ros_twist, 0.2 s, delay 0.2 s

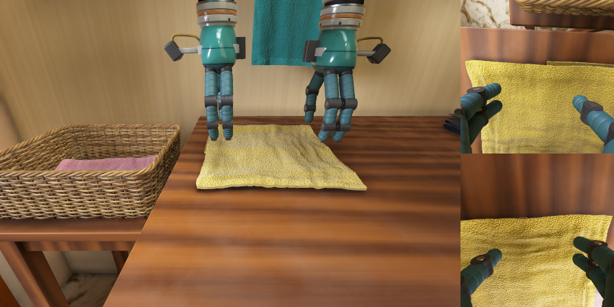R 568 -161 849, 2 2 -100, -100 0 -2, 88, tips 0 -53 146, 12 52 147, -12 52 147. L 566 15 853, 2 -3 -100, 100 -1 2, 87, tips 0 53 146, 12 -52 147, -12 -51 146. Base. Head 0 24. Camera 190 0 956, 91 0 -41, 0 -100 0

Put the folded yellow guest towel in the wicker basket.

right_twist: {linear: {x: 0.018, y: 0.005, z: -0.005}, angular: {x: -0.06, y: 0.05, z: 0.00}}
right_gripper: {position: 0.088}
right_thumb: {thumb_x: 0.000, thumb_y: 0.000, thumb_z: 0.000}
right_index: {index_x: 0.000, index_y: 0.000, index_z: 0.000}
right_middle: {middle_x: 0.000, middle_y: 0.000, middle_z: 0.000}
left_twist: {linear: {x: 0.019, y: -0.008, z: -0.005}, angular: {x: 0.06, y: 0.01, z: -0.02}}
left_gripper: {position: 0.088}
left_thumb: {thumb_x: 0.000, thumb_y: 0.000, thumb_z: 0.000}
left_index: {index_x: 0.000, index_y: 0.000, index_z: 0.000}
left_middle: {middle_x: 0.000, middle_y: 0.000, middle_z: 0.000}
cmd_vel: {linear: {x: 0.000, y: 0.000}, angular: {z: 0.00}}
head: {pan: 0.00, tilt: 0.00}
